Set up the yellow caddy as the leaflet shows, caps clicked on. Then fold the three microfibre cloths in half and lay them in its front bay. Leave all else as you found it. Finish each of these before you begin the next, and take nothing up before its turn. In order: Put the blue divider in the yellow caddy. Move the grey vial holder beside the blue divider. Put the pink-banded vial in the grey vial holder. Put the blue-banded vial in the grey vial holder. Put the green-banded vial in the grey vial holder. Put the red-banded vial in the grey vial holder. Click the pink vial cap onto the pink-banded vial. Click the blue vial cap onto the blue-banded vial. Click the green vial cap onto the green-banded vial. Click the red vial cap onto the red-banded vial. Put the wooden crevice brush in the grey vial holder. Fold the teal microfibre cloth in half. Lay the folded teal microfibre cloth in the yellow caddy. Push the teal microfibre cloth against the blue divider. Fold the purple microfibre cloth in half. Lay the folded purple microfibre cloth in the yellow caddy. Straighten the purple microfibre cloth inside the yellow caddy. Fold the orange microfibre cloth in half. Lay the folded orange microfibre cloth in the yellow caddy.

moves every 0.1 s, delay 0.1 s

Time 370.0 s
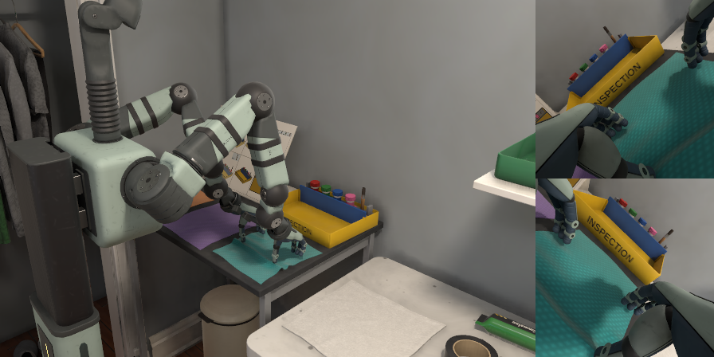C523 R513684555488598513574499568061t512504605i517577606m504578605r489579603e493570530 L489685583512598488426500433060t513495604i517424605m503421605r490421602e438585602

R499499500t500505500i500492500m500495500r500491500 Lt500497500i500505500m500505500r500505500
Rt500504500i500496500m500496500r500496500 Lt500498500i500501500m500501500r500504500
Ri500496500r500497500 Lt500493500i500503500
Rt500504500m500497500 Lt500499500i500501500m500501500r500501500
Rt500499500i501500500m500499500r500499500 Lt500499500i500502500r500501500
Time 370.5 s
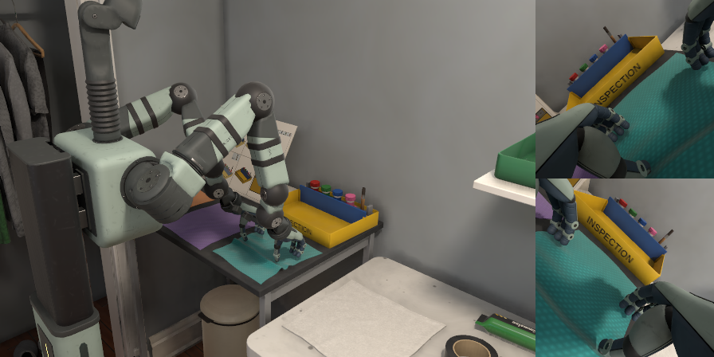C523 R513684555488598513574499568046t512510605i517569605m504569605r489569603e493569530 L489685583512598488426500433047t513488604i517429605m503428605r490430602e438585602

Rt500502500i500499500m500499500 Lt500503500m500503500
Rt500499500 Lt500502500
Ri500499500
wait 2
R499501500 L498501500
R499502499 L498502500
R499503499 L498503500
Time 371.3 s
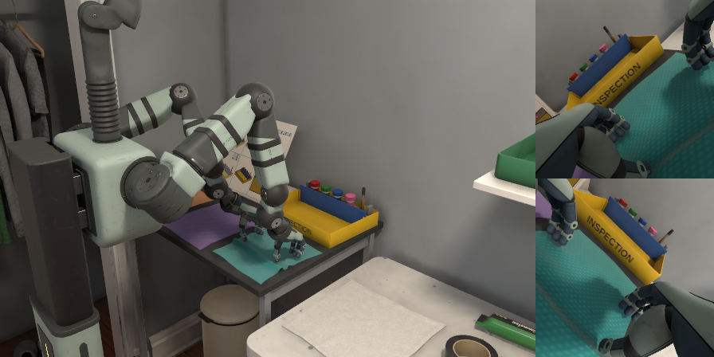C523 R513684555488598513574500568044t512511605i518568605m504568605r489568603e493570530 L489685583512598488426500433047t512490604i517431605m503431605r490430602e438585602

R499504500 L499504500
R498505500 L499505500501500499500
R498505500500500499500 L498505500
R499504499 L498504500
R499502499 L499502500
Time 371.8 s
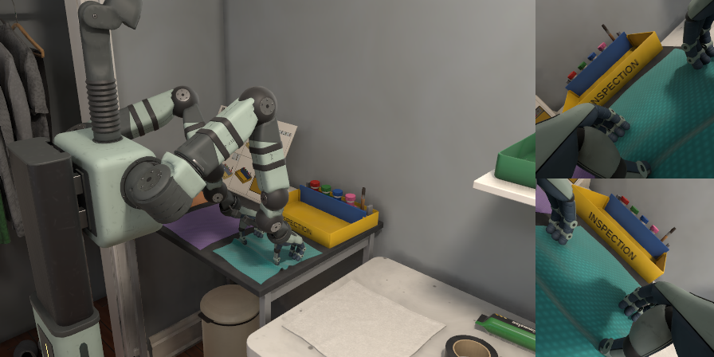C523 R513687555489598513574499568044t512511605i518568605m504568605r489568603e494572531 L489688583513599488426502433047t512490604i517431605m503431605r490430602e439587601

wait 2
R499500500 L499500500
R499501500 L499501500
R498502500m499501500 L499502500
R498502500 L499503499
hold
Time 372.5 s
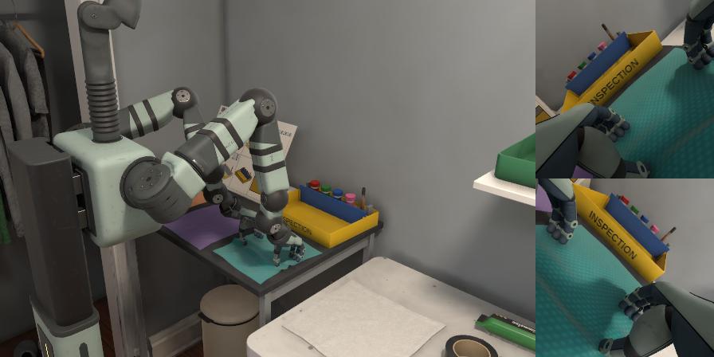C523 R513687555489598514574498568044t512511605i518568605m503568605r489568603e495573531 L489689583513598489426502433047t512491604i517431605m503432605r490430602e439588601

R499502500 Lm500499500
Lm501499501
Rr500500499
Rt500501500m500501501
L499503499m500498501
Lt500499501
R499502499500500500500
R499503499501500499500r500500501
R498503499501500499500t501501499 L499504499500500500500
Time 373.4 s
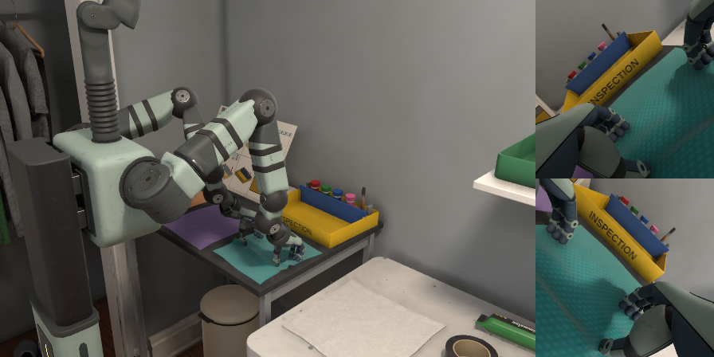C523 R513687555490598514574497568044t512511605i518568605m503567605r489568602e495573531 L489688583513599489426502433047t513490605i517431605m503431605r490430602e439588601

hold
R499503500t500502500i500498500m500499501r500498500 L499503499i500502500m500501500r500502500
Rt500505500m500499500r500496500 Lt500498499r500504500
Rt501512499i500494499m500497499r500494500 Lt501490499i500506500m500503500r500506500
Rt501519497i500491498m500495499 Lt501482497i500510499m500506499
Rt501520497i500491499m500494499 Lt501479497i500511499m500507499r500504500
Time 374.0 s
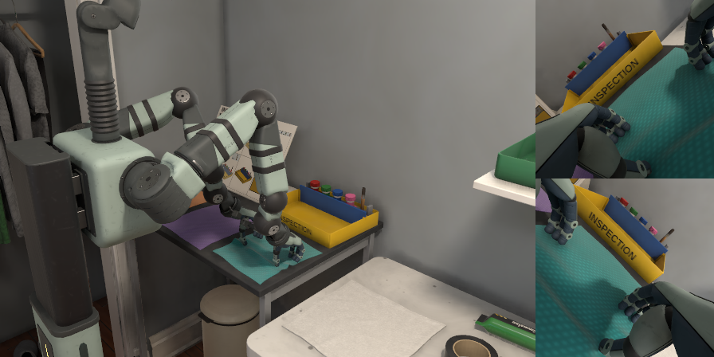C523 R513687555491598515574496568042t512511604i518565605m503567605r489565602e495574531 L489689583513599489426502433045t512490605i517433605m503431605r490434602e439588601

Rt501516497i500493499m500493500r500496500 Lt501483497i500509499m500509499r500505500
Rt499489502i500506501m500500501r500503500 L498503498t500495499m500509500r500506500
Rt499485503r500505500 Lt499516502i501491501m500500501r500496500
R499499499500500500500m500502501r500506500 L498499499500500500500r500494500
Rt500492501r500504500 Lm500497501r500493500
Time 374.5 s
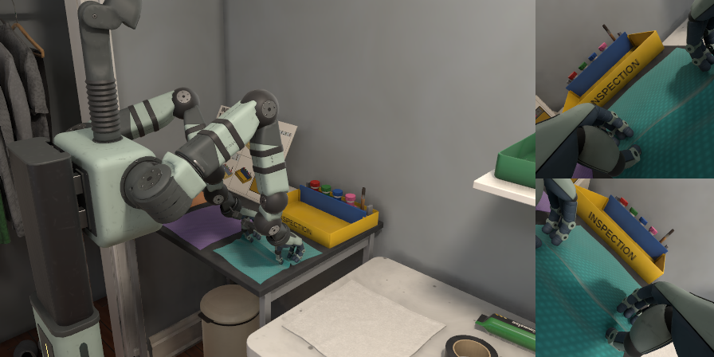C523 R513688555492598515574496567029t513521604i518562605m503564604r490563602e495574531 L490689583514599490426503433021t513473603i517443604m503437605r490439602e440588601

R499500500t500494500m500501501r500501500 Li500497500r500497500
Rt500495500r500499500 L499500500m500499500r500500499
Rt500495500 Lr500501500
Lr500501500
hold
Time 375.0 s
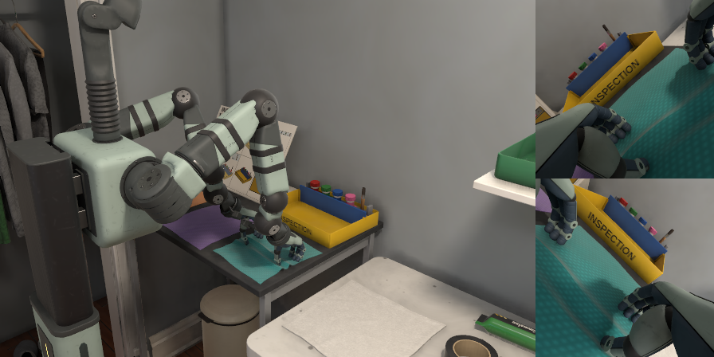C523 R513687555492598515574496567038t513513604i518565605m503564605r490565602e495574531 L489688583514599490426503433039t512487604i518435605m503435605r490433602e440588601

hold
Lt500500501m500498500
Rt499500501
Rt500501500 Lm500499500r500502500
R499501500501500499500t500505500i500498500m500498500r500496500 L499501500i500501500m500501500r500501500
R498502500502500498500t500509499i500496500m500497499r500494500 L499503500
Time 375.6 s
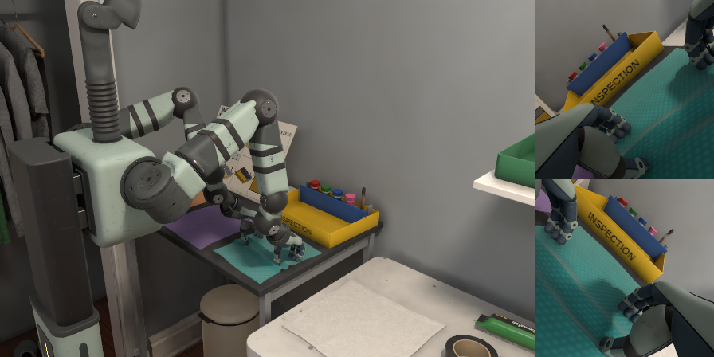C523 R513687555492598515574496567039t513513605i518565605m503565606r490565602e495574531 L489688583513599489426503433040t512486605i518435605m503433605r490434602e440588601

Rt501513498i500494499m500496499
R500503501t501511498r500496500 Lt501500500
Rt501499500i500503500m500502500r500505500 L500503500
R500500501500500500500i500505501 L500500501
Rt501498501r500505500
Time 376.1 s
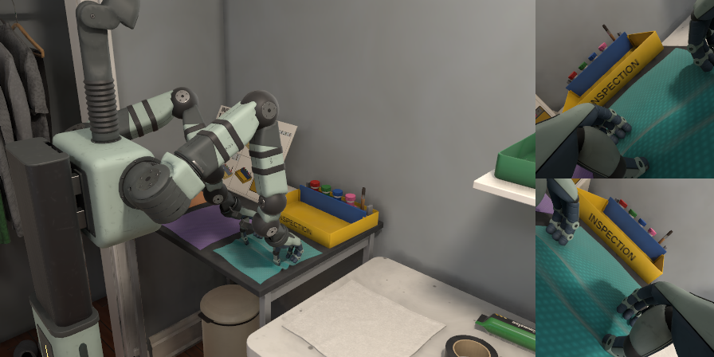C523 R512687555493598517574494567032t512516604i518560604m503561605r490560602e496575531 L489688583513599489426503433038t512486605i518435605m503435605r490435602e440588601

hold
Lt500499499
hold
hold
R499501500500500500500t502499500
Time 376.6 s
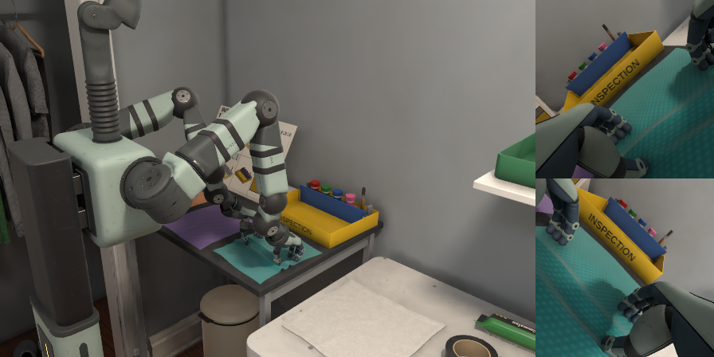C523 R513687555492598516574495568036t512515605i518564605m503564605r490565602e496574531 L490689583513599489426503433039t513487604i518435605m503435605r490435602e440588601

Rt502501500 L499501500499500500500
R499501500499500500500t501505500i500496500m500497500r500496500 L499502499t500497500i500503500m500504500r500504500
Ri500495500m500496500r500495500 L499503499t500495500i500505500r500505500
Rt500505500i500495500m500496500r500495500 Lr500505500
R500501501501500500500t500505500i500495500m500496500r500495500 L499502499i500504500m500500501r500505500
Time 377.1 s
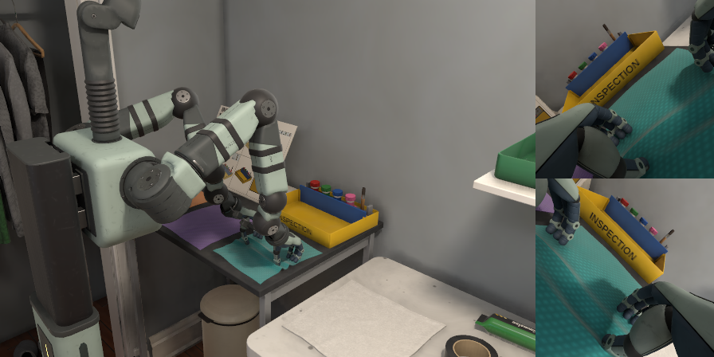C523 R512687555492599515573496568031t512516605i518560605m503561605r490561602e495574531 L490689583514598489426503433037t513486604i518439605m503435605r490438602e440588601

Rt501506500i500495500m500496500r500495500 Lt500496500i500504500r500505500
Rt501503500i500495500m500496500r500495500 Lt500496500i500504500r500505500
Rt501501499i500495500m500496500r500495500 Lt500497500i500504500r500505500
Ri500495500m500496500r500495500 Lt500496500i500504500r500505500
Ri500495500m500496500r500495500 Li500504500r500505500
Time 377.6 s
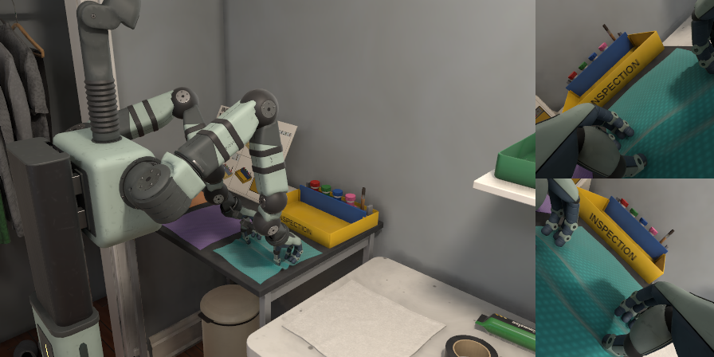C523 R512687555491598515573496568025t512516605i518553605m503555605r490553602e495574531 L490689583514598489426503433029t513482604i518445605m503435605r490446602e440588601

Ri500495500m500496500r500495500 Lt500496500i500505500r500505500
Ri500495500m500495500r500495500 Lt500496500i500505500r500505500
Ri500495500r500495500 L498502499t500496500i500505500m500499500r500506500
Ri500494500m500495500r500494500 Lt500496500i500505500r500502499
Ri500494499m500501500r500494500 Lt500496500i500505500r500501499
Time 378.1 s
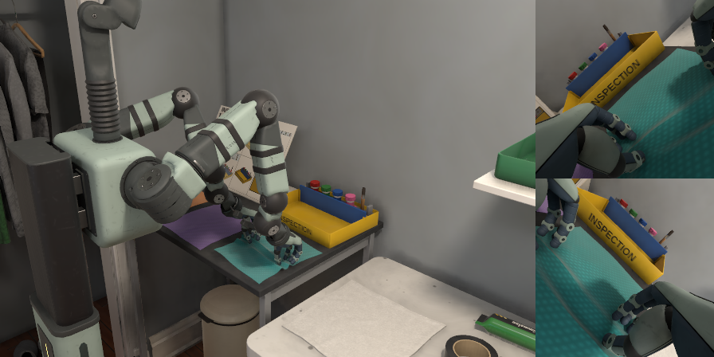C523 R513687555492598516573495568019t512517604i518546606m503552605r489546602e496574531 L490688584514598489426503433021t513477604i518452605m503436605r489450603e439588601

Ri500494499m500501500r500494500 L497502498t500496500i500505500
R498502498t500504500i500498499m500498499r500498500 Lt500496500i500505499
Rt501508499i499498499m500496499r500498499 Lt500495500i500506499r500501500
Rt501510499i499497499m500496499 Lt500496500
Rt501508499i500496499m500496500r501497499 L498502499t499495500i500504499
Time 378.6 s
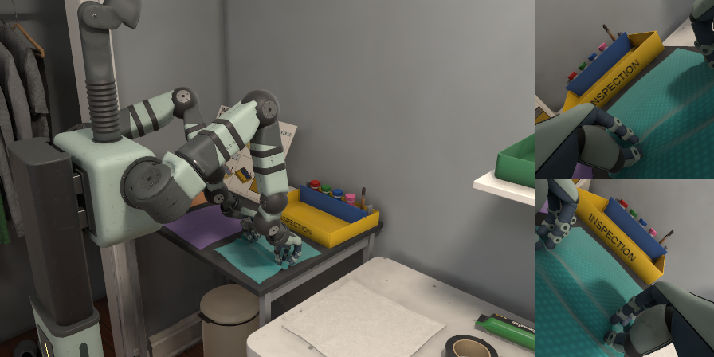C523 R513687555492598516573495568009t513522604i517540604m503549605r489542603e496574531 L490689583514598489426503433013t513472605i518459605m503434605r489449602e440588601

R498501498t500506499i500496499m500497500r501498499 Lt499495500
Rt499498501i501502501m500500501r500499500 Lt500494499
Rt499501501i500501500m500498500 Li499504498m500501500
R499502500t499502501m500496500 Lt500491497i499507498m500503500r500502499
Rt500504501 Lt501489496i499508497
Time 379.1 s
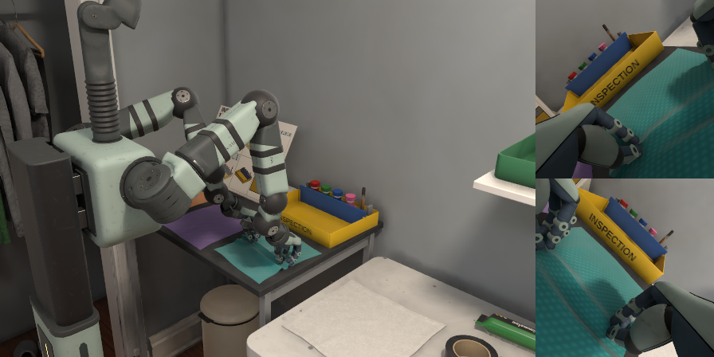C523 R513687555492598516573495568003t513527604i518538604m503546605r489542603e496574531 L490688583514598489426502433011t513470605i518459605m503435605r489449603e439588601

Rt500505500m500496500
R498501498t500506500m500501500 Lm500503499
Rt500507500
R498502499t500506500
R499502499t500507500
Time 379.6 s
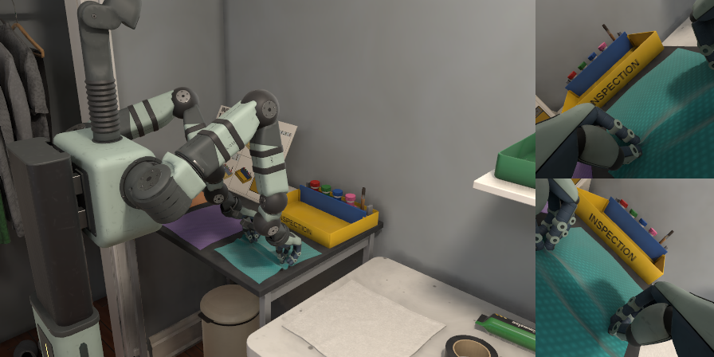C523 R513687555492598516573495568000t512531605i518540604m503546605r489541603e496574531 L490689583514598489426502433009t513470605i519460605m503438604r489450602e439588601

Rt500509499i500502501
Ri500501500r501498499
R500501499t501512496i499495498m500496499
Rt501514495i499492497r501497499
Rt501512496r500498499
R499501499m501496499
